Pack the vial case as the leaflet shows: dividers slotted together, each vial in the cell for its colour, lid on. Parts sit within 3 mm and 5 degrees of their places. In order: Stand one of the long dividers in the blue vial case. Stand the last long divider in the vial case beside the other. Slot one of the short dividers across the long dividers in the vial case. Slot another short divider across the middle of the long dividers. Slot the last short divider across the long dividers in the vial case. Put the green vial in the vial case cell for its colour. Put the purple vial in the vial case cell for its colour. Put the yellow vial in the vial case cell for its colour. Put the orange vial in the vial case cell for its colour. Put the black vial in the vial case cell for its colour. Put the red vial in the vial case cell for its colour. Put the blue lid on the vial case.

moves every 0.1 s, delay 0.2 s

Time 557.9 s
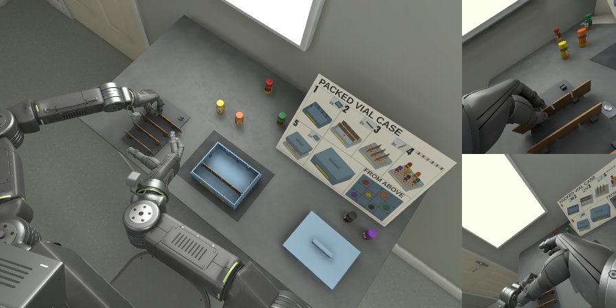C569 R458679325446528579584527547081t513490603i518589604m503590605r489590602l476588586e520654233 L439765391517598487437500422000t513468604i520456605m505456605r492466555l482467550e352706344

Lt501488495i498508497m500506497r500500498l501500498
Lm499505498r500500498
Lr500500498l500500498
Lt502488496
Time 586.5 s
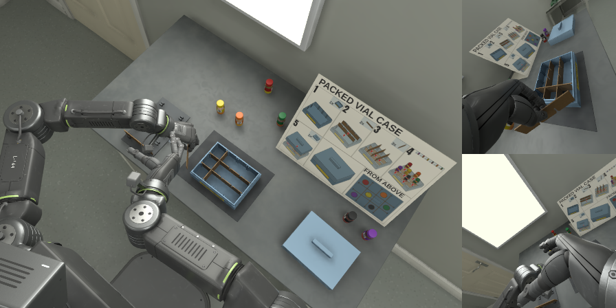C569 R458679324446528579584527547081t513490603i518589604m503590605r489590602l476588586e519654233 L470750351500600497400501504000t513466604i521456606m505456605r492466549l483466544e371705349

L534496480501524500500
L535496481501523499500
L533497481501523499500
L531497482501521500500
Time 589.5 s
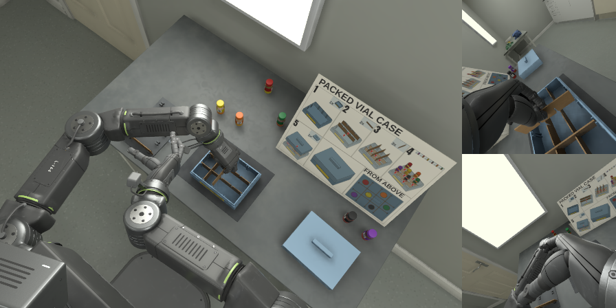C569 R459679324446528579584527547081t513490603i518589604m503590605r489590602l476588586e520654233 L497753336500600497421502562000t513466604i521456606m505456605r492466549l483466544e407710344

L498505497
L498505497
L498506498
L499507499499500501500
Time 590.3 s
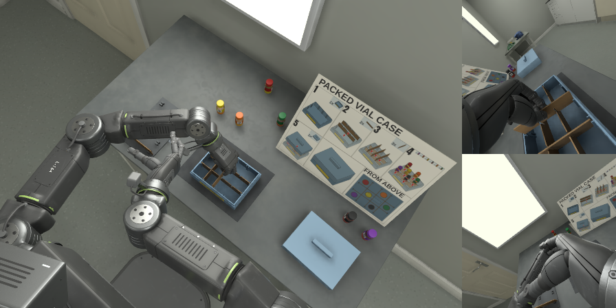C569 R459679324446528579584527547081t513490603i518589604m503590605r489590602l476588586e520654233 L497758335500600494421504561000t513466604i521456606m505456605r492466549l483466544e407713344

L500507500
L500507500
L500506499
L499507499
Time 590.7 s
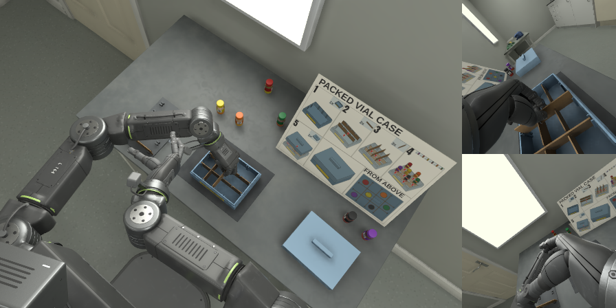C569 R459679324446528579584527547081t513490603i518589604m503590605r489590602l476588586e519654233 L497760336498600490421504561000t513466604i521456605m505456605r492466549l483466544e409715343

L499507499
L499507499
L499507499
L499506499
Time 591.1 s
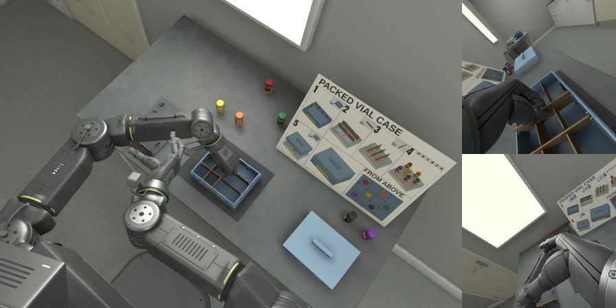C569 R458679324446528579584527547081t513490603i518589604m503590605r489590602l476588586e519654233 L497763336498599490421504561000t513466604i521456605m505456605r492466549l483466544e409716343

L499504499
hold
hold
hold
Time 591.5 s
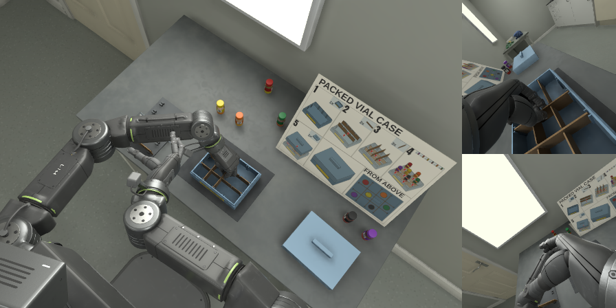C569 R459679324446528579584527547081t513490603i518589604m503590605r489590602l476588586e520654233 L497765336498599490421504561000t513466604i521456605m505456605r492466549l483466544e409717342

L500500499500499500500t501493498i499503499m500503499
L500500499500498500500t501500500i500501500m500501500
Lt500501500i500499500m500499500
L499498500500498500500t500502500i500498500m500498500
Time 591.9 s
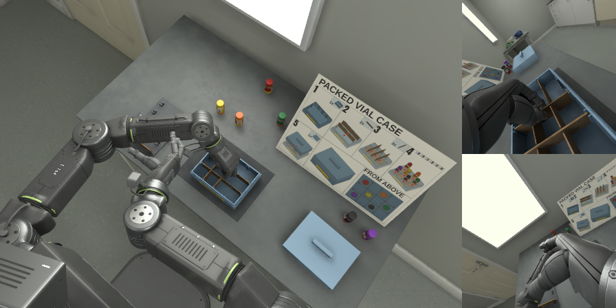C569 R458679324446528579584527547081t513490603i518589604m503590605r489590602l476588586e520654233 L497765336498599490420504560000t513467604i521456606m505456605r492466549l483466544e409718342

L499490500500500500500t500502500i500497500m500497500
L498481500500501500500t500502500i500497500m500497500
L493471501500499500500t500507500i500491500m500492500r500500502l500500501e494484506
L486468503500495500500l500500503
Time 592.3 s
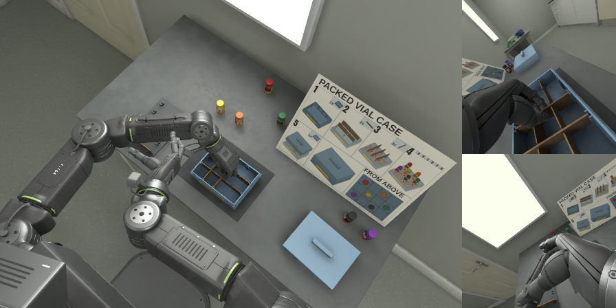C569 R459679324446528579584527547081t513490603i518589604m503590605r489590602l476588586e520654233 L497764336498599490420504559003t513469605i521454606m505453605r492466549l483466544e409717342

L476474507500488500500i499494500r500499504l500501502
L468483511499482500500r500500503
L463491513498478501500r500500504l500500501
L460496514498476501500r500500502l500500502
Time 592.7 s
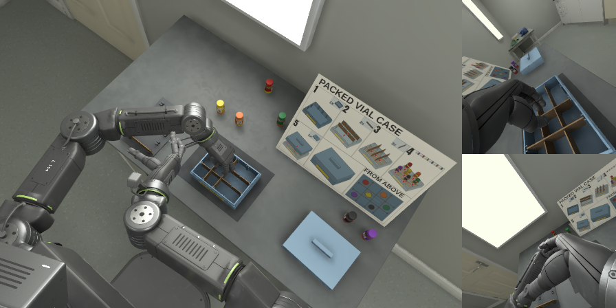C569 R459679324446528579584527547081t513490603i518589604m503590605r489590602l476588586e520654233 L493755338499600490415504553017t513475605i520446606m505446605r492466552l482467547e403712345

L460498514498476501500e449491506
L460499513499476500500r500500501
L460499513499476500500l500500502
L460500513499477501500
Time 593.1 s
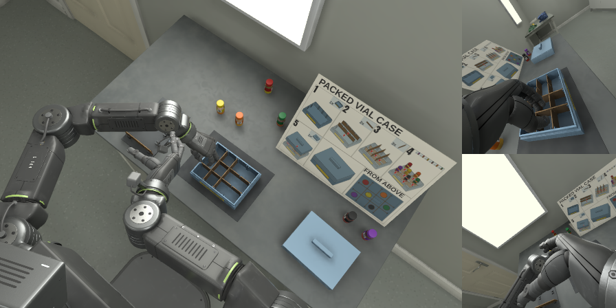C569 R458679324446528579584527547081t513490603i518589604m503590605r489590602l476588586e520654233 L480753343501599488404504528017t513476605i520446606m506446605r492466555l482467548e386710349

L460500514498477501500
L460499514498476501500
L460499514499476501500
L460499513499476501500
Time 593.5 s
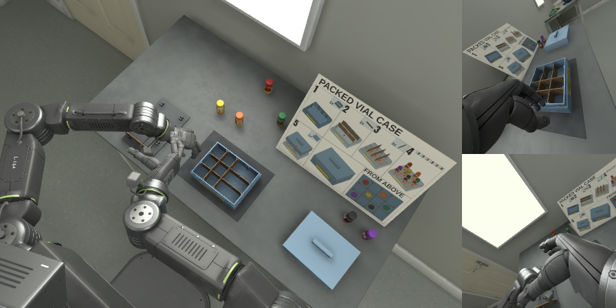C569 R458679324446528579584527547081t513490603i518589604m503590605r489590602l476588586e520654233 L467754348504599488400504501017t513476605i520446606m506446605r492466556l482467550e370707349

L460500513499476501500
L460500513499476500500
L460500513499476500500
L461499513499477501500
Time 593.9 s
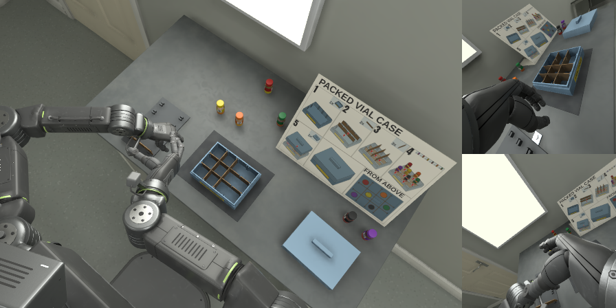C569 R458679324446528579584527547081t513490603i518589604m503590605r489590602l476588586e520654233 L454754353506599488404503473017t513476605i520446606m506446605r492466556l482467550e356706345

L461499513499477501500
L461500513499476501500
L461501513499476501500
L463503512499477501500
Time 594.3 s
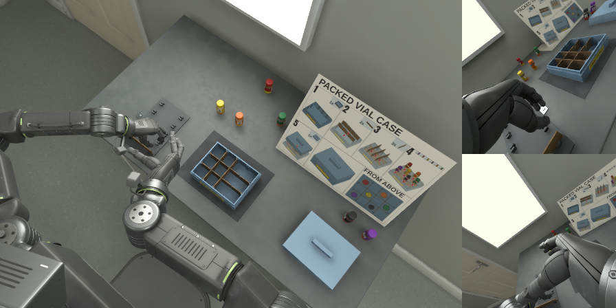C569 R458679325446528579584527547081t513490603i518589604m503590605r489590602l476588586e520654233 L441754358509599489414502448017t513476605i520446606m506446605r492466556l482467550e343704340

L467507511499479501500
L472511509499482501500
L480518506499488500500
L488523503500493500500
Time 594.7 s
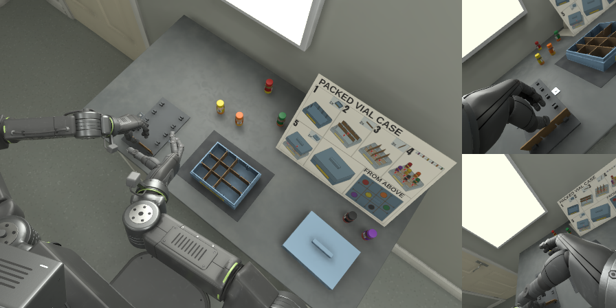C569 R458679324446528579584527547081t513490603i518589604m503590605r489590602l476588586e520654233 L429755363512599490431501428017t513476605i520446606m505446605r492466556l482467550e335703335

L494523501
L498520500
L499513499
hold
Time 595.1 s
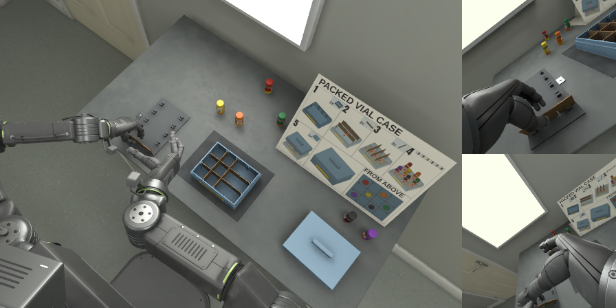C569 R458679325446528579584527547081t513490603i518589604m503590605r489590602l476588586e520654233 L424762364512599491437500422017t513476605i520446606m506446605r492466556l482467550e332704333

hold
hold
hold
hold
hold
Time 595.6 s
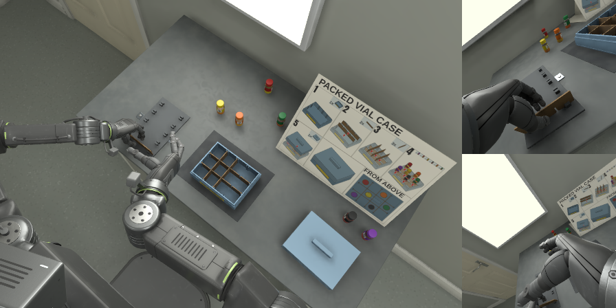C569 R458679325446528579584527547081t513490603i518589604m503590605r489590602l476588586e520654233 L424765364512599491437501422017t513476605i520446606m506446605r492466556l482467550e332704333

L502499499
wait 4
L500499498t500495500i500506500m500505500
hold
L501499498t500495500i500507500m500505500
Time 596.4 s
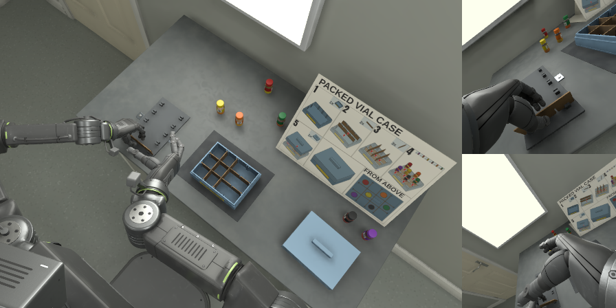C569 R458679325446528579584527547081t513490603i518589604m503590605r489590602l476588586e520654233 L425765364512599491437500422017t513476605i520446606m506446605r492466556l482467550e333705333

Lt500495500i500507500m500505500
Lt500495500i500507500m500505500
Lt500495500m500505500
Lt500495500m500505500
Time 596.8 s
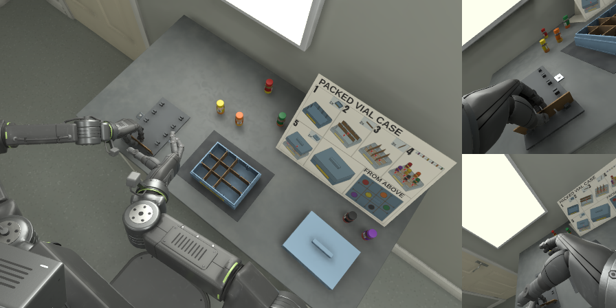C569 R458679325446528579584527547081t513490603i518589604m503590605r489590602l476588586e520654233 L425765364512599491437500422005t513470605i520453606m506452605r492466556l482467550e333705333

Lt500495498i499504499m500502499r500500499
Lt501489496i499506498m499503498r500500498l500500498
Lt501485493i498508497m499504496r500500497l501500498
hold
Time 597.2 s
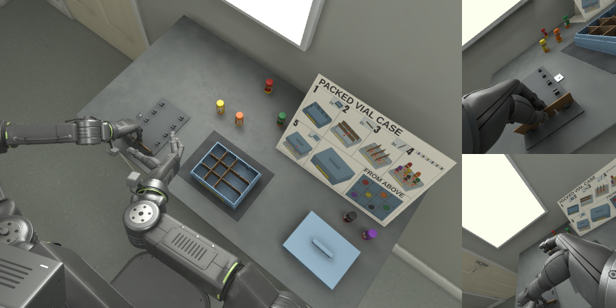C569 R458679324446528579584527547081t513490603i518589604m503590605r489590602l476588586e520654233 L425765364512599491437501422000t513468605i520457606m506456606r492466556l482467550e333705333

Lt501485494i497509496m500506497r500500498l501500498
Lr500500498
Lr500500498l500500498
hold
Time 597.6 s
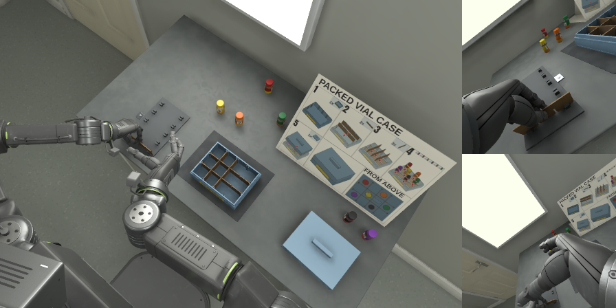C569 R458679325446528579584527547081t513490603i518589604m503590605r489590602l476588586e520654233 L425765364512599491437500422000t513467604i520457606m505456604r492466553l483467548e333705333

Lm499505498r500500498l500500498
Lt502485495i498507498
hold
Lt502486495
hold
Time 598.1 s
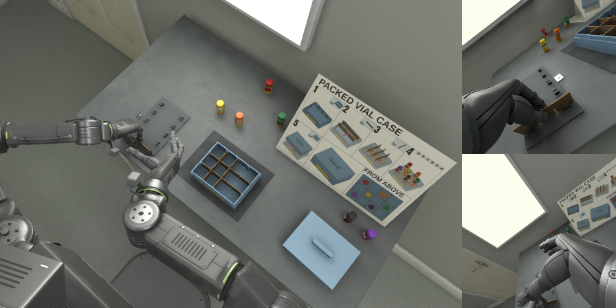C569 R458679325446528579584527547081t513490603i518589604m503590605r489590602l476588586e520654233 L425765364512599491437501422000t513467604i520457606m506457605r492466550l482467545e333705333

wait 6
L500489498
L501480498
L508471495500504500500
L516469492500508500500
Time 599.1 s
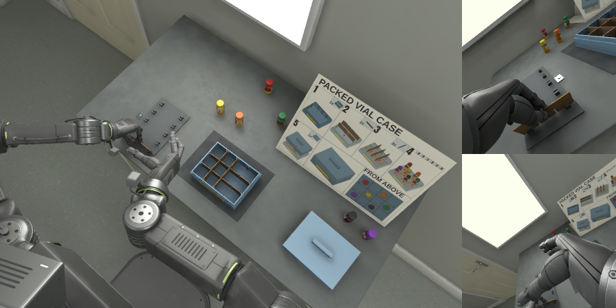C569 R458679325446528579584527547081t513490603i518589604m503590605r489590602l476588586e520654233 L425764364512599491437500422000t513466605i521457606m505456605r492466550l482467545e333705333

L527474488500515500500e516496513
L535481485501520500500
L540488483501523500500
L542492482501524500500
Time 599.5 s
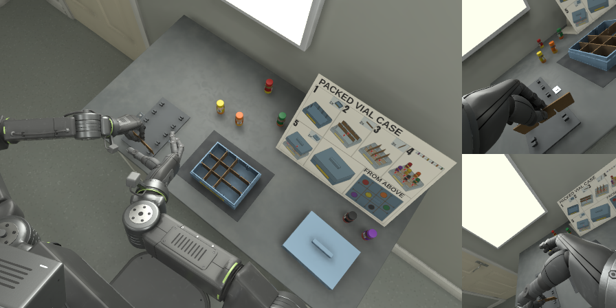C569 R458679324446528579584527547081t513490603i518589604m503590605r489590602l476588586e520654233 L431755361511599489429500429000t513466605i521457606m505456605r492466550l482467545e334703334

L542495481501524500500
L542495481501524500500
L542496481501524500500
L543496481501524500500
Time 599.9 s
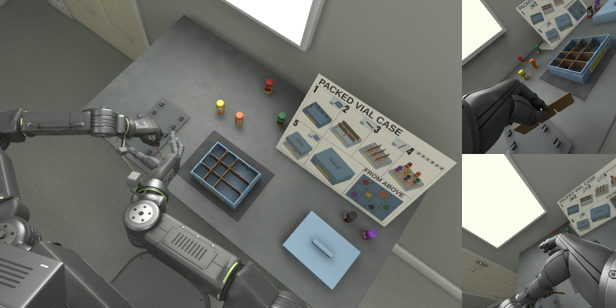C569 R458679325446528579584527547081t513490603i518589604m503590605r489590602l476588586e520654233 L444752356508599488413501451000t513466605i521457606m505456605r492466550l482467545e344704341

L543496481501524500500e541501515
L543496481501524500500e543501513
L543496480501523499500e544502511
L543496480501523499500e547503509
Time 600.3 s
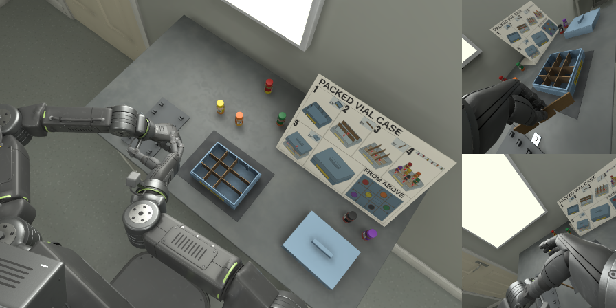C569 R458679325446528580584527547081t513490603i518589604m503590605r489590602l476588586e520654233 L458751350504599487403501477000t513466605i521457606m505456605r492466550l482467545e357705346

L542496481501524500500e549502507
L542495481501524500500
R500499498 L542496481501524500500
L542496481501524499500
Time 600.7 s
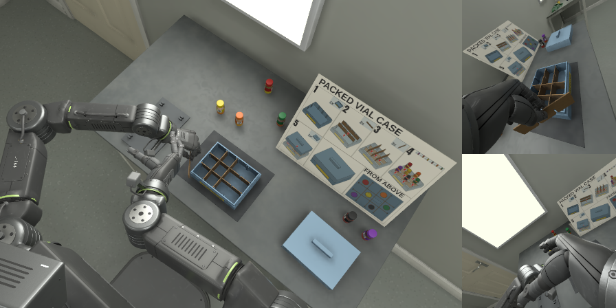C569 R458679324446528579584527547081t513490603i518589604m503590605r489590602l476588586e520654233 L472750344500599488400500504000t513466605i521457606m505456605r492466550l482467545e373705349

L542496480501524499500
L542496480501524499500
L540496481501523500500
L538497482501521500500
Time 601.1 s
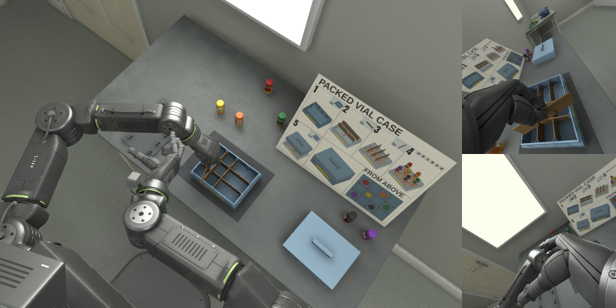C569 R458679324446528580584527547081t513490603i518589604m503590605r489590602l476588586e520654233 L486749338497599489405500532000t513466605i521457606m505456605r492466550l482467545e390707349

L534498484501519500500
L530499486501517499500
L526502487501513499500
L522505489501509499500
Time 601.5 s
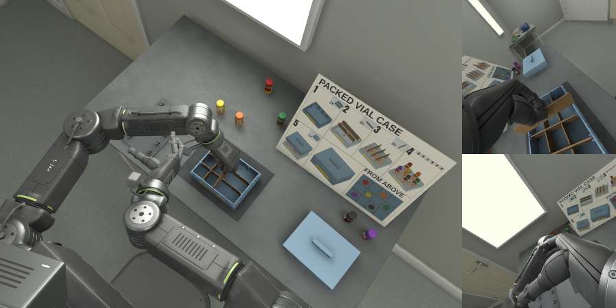C569 R459679324446528580584527547081t513490603i518589604m503590605r489590602l476588586e520654233 L499748332494599491416500554000t513466605i521457606m505456605r492466550l482467545e407708345

L515510492501505500500
L507512496e512503493
L502509498e505501497
hold
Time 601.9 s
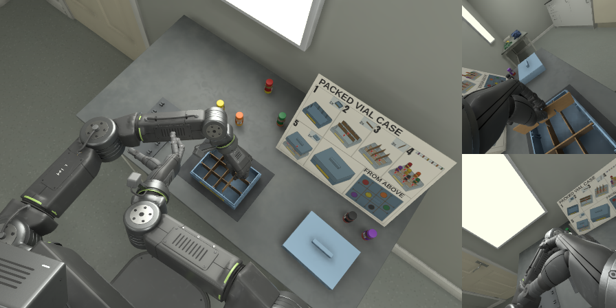C569 R459679324446528580584527547081t513490603i518589604m503590605r489590602l476588586e520654233 L506751329493599492422500562000t513466605i521457606m505456605r492466550l482467545e418709340

L499501499
hold
hold
hold
hold
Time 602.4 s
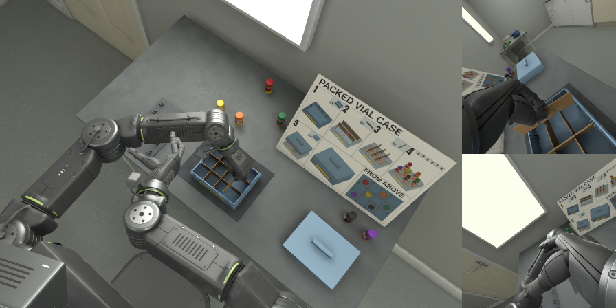C569 R459679324446528579584527547081t513490603i518589604m503590605r489590602l476588586e520654233 L506752329493599492422500563000t513466605i521457606m505456605r492466550l482467545e419709339

L498500500
hold
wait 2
L499499499500500499500
L498502499498499497500
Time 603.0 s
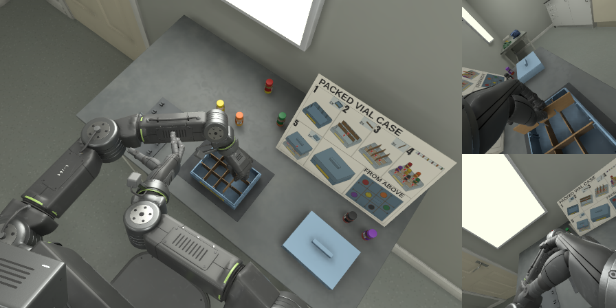C569 R459679324446528579584527547081t513490603i518589604m503590605r489590602l476588586e520654233 L506753329493599492422500563000t513466605i521457606m505456605r492466550l482467545e419709339

L498504500497498495500
L498506500497498495500
L498506500
L498506498
